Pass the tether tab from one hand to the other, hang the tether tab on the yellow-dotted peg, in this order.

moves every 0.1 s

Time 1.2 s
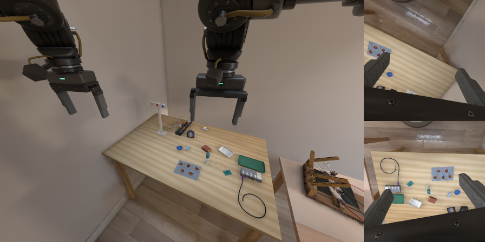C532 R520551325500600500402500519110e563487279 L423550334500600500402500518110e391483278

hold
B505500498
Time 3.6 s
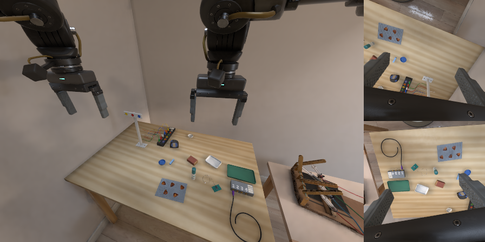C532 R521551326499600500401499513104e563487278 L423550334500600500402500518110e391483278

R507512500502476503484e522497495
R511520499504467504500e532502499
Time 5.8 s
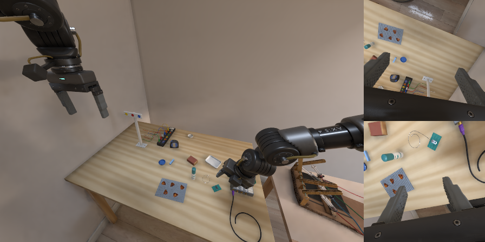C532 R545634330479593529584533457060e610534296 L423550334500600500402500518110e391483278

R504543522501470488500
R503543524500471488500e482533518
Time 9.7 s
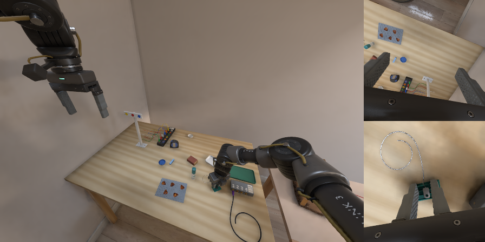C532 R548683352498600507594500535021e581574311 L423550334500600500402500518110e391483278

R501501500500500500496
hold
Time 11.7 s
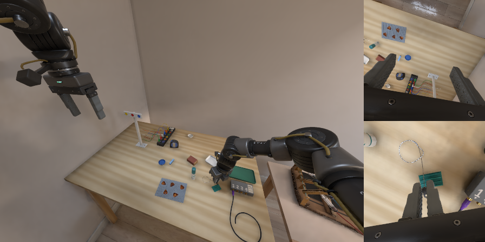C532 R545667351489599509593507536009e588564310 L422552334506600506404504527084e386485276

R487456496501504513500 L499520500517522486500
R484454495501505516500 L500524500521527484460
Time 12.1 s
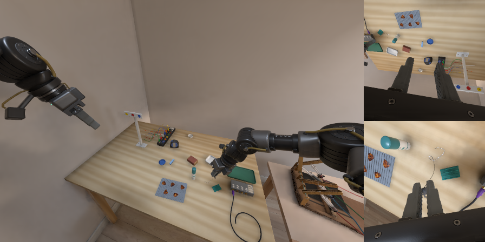C532 R539649349468594513592528529009e602557305 L423562334533590527422510562028e362505269

R477460493499509524500 L511527499525526484500
R475461492498511526500 L515528499526526484500
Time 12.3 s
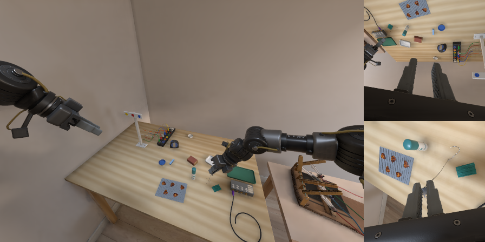C532 R534641348454587515588543523009e609556301 L425567334548580535436505576026e350522267

R472464491496511527500 L519528498526525485500
R471465491495511527500 L522527498526523485500
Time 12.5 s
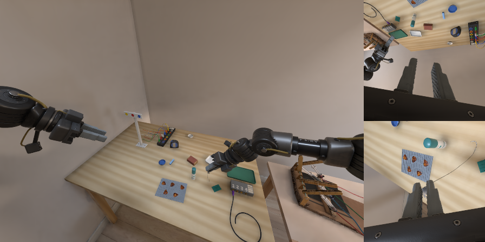C532 R528634346440578517580559515009e616559297 L429573334563567539450496587026e344543267

R470468491494510528500 L526527498526522486500
R469471490493510528500 L530527499526521487500e504594498
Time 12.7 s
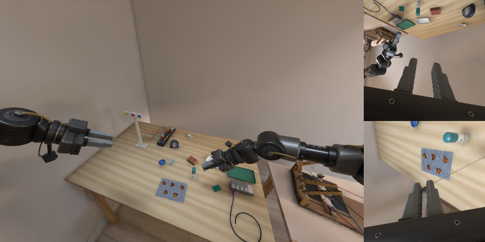C532 R522627344427566519568573506009e620564294 L435578333575553539463484592026e342564267

R468473490490509529500 L534527499526520488500e510577496
R469476491488509529500 L536526498526519490500e514562498
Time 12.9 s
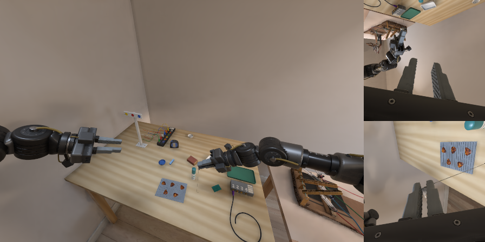C532 R516622342417552520552585497009e622570291 L442584333584540537474470592026e344580267

R469479491487508528500 L539526498526518492500e517554504
R468482492486508527500 L541526499525517493500e522551511
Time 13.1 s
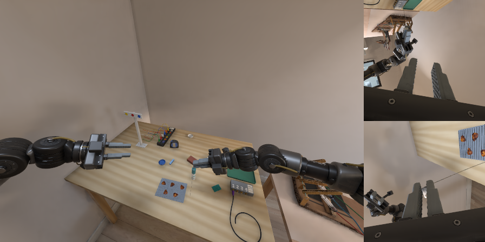C532 R509617341410537521535593486009e623578290 L450589333590529532483455588026e347591267

R469485493486507526500 L543525500524517495500e528551518
R472488494486506523500 L544525500524516496500e533548522
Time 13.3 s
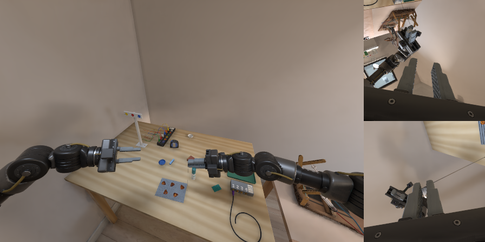C532 R503615339405523522518595475009e621586288 L459594333595520525491441580026e353602271

R476491495487504520500 L546524500524516497500
R479493495489503516500 L545524499523515498500
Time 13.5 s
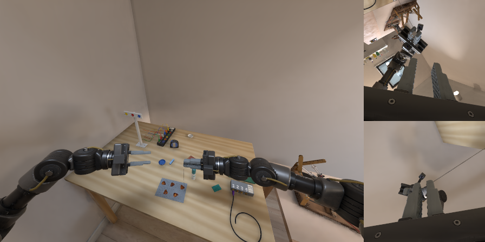C532 R498613338403513523505594467009e619593287 L468599333597515518498428570026e360611275

R482495496491503513500e489521498 L545524499523515498500
R486495497493502510500 L542523500521514498500
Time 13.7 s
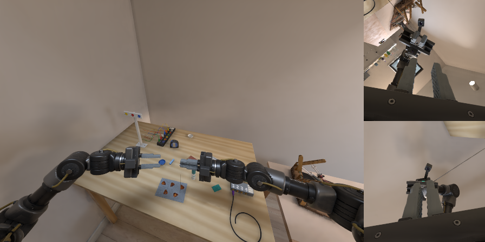C532 R495612338403506524496592461009e616598287 L477604332599510510503418557026e368618281

R489497498496501506500 L534518500517511499500
R492499498498501503500 L526514500513508500500
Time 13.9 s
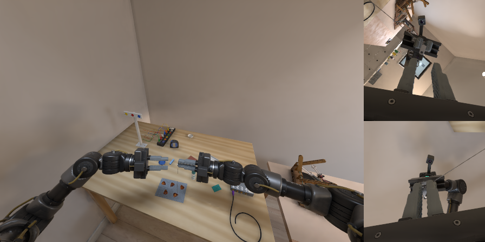C532 R493611337403503525493591459009e615600287 L484607333600509504506412547026e375622285

L515509499509505500500
L507505499505503500500
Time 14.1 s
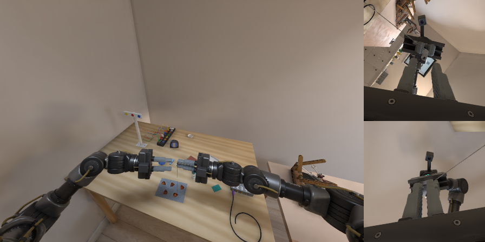C532 R492611337403503525492591458009e614601287 L487609332600509501508410542026e378623287

L502501500
L501500500
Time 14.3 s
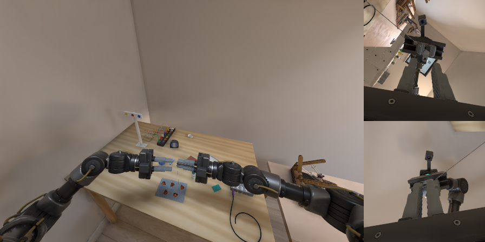C532 R492611337403503525492591458009e614601287 L487609333600509500508409541026e378623288

hold
R500500500
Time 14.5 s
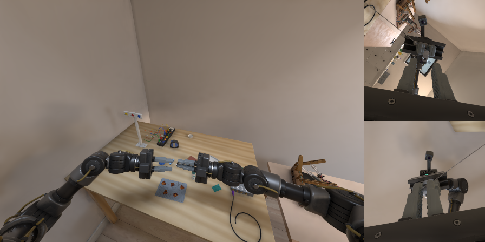C532 R492611337403503525492591458009e614601287 L487609332600509500508409541026e378623288

hold
hold
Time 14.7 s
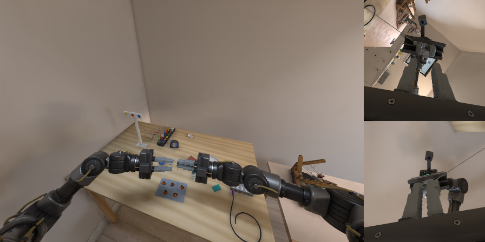C532 R492611337403503525492591458009e614601287 L487609332600509500508409542026e378623288

hold
hold
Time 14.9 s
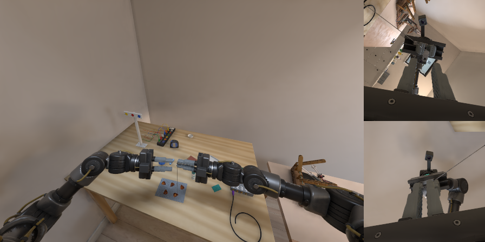C532 R492611337403503525492591458009e614601287 L487609332600509500508409542026e378623288

hold
L500500500
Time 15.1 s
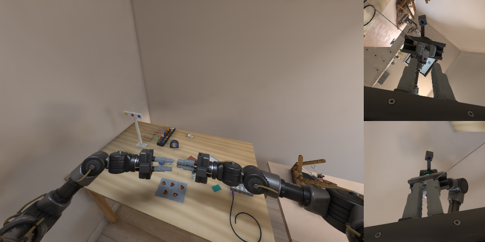C532 R492611337403503525492591458009e614601287 L487609332600509500508409542026e378623288

hold
hold
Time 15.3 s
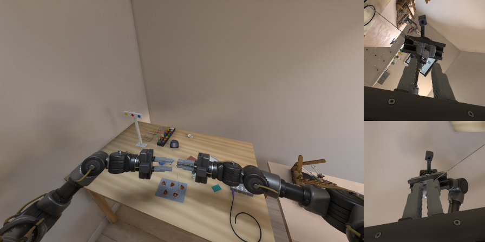C532 R492611337403503525492591458009e614601287 L487609333600509500508409542026e378623288

hold
hold
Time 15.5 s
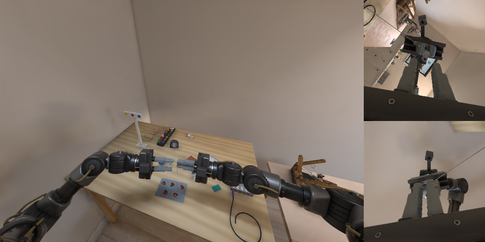C532 R492611337403503525492591458009e614601287 L487609333600509500508409542026e378623288

hold
hold
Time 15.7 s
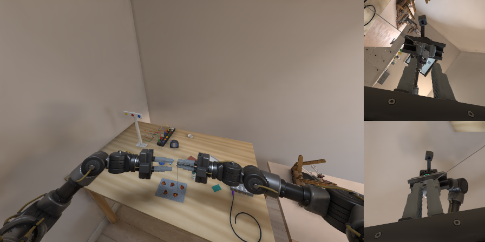C532 R492611337403503525492591458009e614601287 L487609333600509500508409542026e378623288

hold
hold
